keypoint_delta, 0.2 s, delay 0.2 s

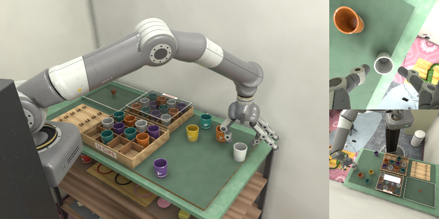R 265 733 944, 1 100 -1, 95 -1 -31, 65, tips 0 -45 176, 30 125 156, 0 43 178, -30 125 157. Base. Camera 835, -2 52 85, 100 5 0

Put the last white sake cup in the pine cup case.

R500524500495499502503499499t500500500i500500500m500500500r500500500 B500500500
